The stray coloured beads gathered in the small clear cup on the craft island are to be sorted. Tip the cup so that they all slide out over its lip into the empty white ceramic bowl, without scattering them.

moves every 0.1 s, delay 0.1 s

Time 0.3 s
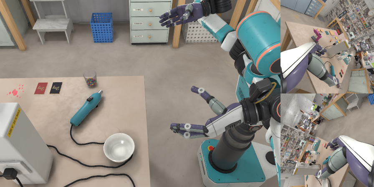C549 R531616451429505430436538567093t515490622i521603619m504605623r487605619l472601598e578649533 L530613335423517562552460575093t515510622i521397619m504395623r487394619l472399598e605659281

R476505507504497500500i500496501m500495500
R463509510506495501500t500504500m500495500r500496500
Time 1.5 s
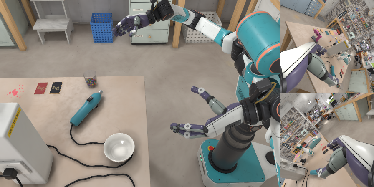C549 R476643463449529419418514556083t515498622i521596621m504597623r488597620l472596602e576667533 L530613335423517562552460575093t515510622i521397619m504395623r487394619l472399598e604659281

R458534504508493501500
R460536502508493501500
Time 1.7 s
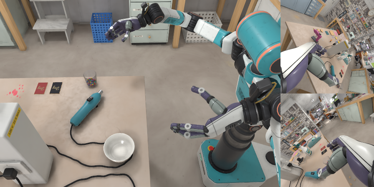C549 R469649464453532418416512553083t515498622i521596621m504597623r488597620l472596602e574668532 L530613335423517562552460575093t515510622i521397619m504395623r487394619l472399598e605659281

R461537500508494502500
R462538498508494502500
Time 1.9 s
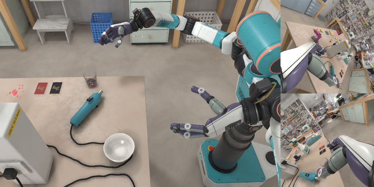C549 R458659464457538418413506548083t515498622i521596621m504597623r488597620l472596602e568672527 L530613335423517562552460575093t515510622i521397619m504395623r487394619l472399598e604659281

R466539494508494501500e478508479
R470538490508494501500e480507479
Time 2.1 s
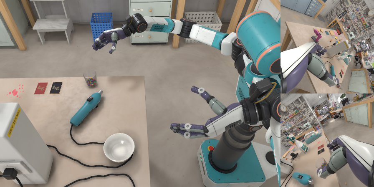C549 R451668463461543418410503544083t515498622i521596621m504597623r488597620l472596602e564674522 L530613335423517562552460575093t515510622i521397619m504395623r487394619l472399598e604659281

R478531488506496501500
R487522488
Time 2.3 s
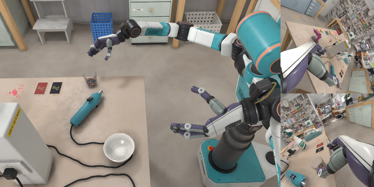C549 R445676461464547419409500541083t515498622i521596621m504597623r488597620l472596602e560676518 L529613335423517562552460575093t515510622i521397619m504395623r487394619l472399598e604659281

R494511492
R498503496500500500500
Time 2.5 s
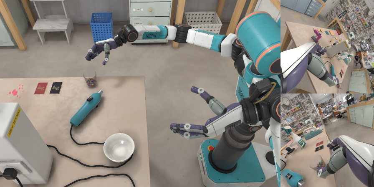C549 R444679459464547419409500541083t515498622i521596621m504597623r488597620l472596602e559677516 L530613335423517562552460575093t515510622i521397619m504395623r487394619l472399598e604659281

hold
hold
